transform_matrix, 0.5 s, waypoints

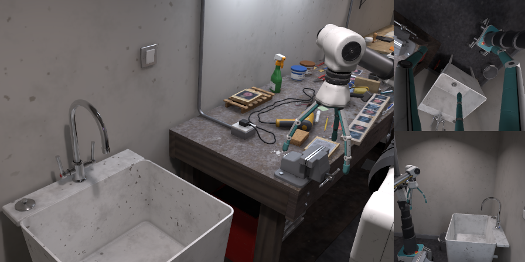R 258 -336 1214, 1 0 -100, 0 100 0, 175, tips 0 -96 200, 83 48 200, -83 48 200. Base. Camera -24 629 1771, 52 -71 -47, -80 -60 3
matrix: -1.000 -0.001 0.006 0.258 -0.001 1.000 0.001 -0.336 -0.006 0.001 -1.000 1.214; gripper: 0.175; thumb: 0.000 -0.096 0.200; index: 0.083 0.048 0.200; middle: -0.083 0.048 0.200
base: 0.000 0.000 0.000

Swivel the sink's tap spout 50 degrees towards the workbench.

matrix: -1.000 -0.001 0.001 0.262 -0.001 1.000 0.000 -0.336 -0.001 0.000 -1.000 1.213
base: 0.073 0.000 -0.001
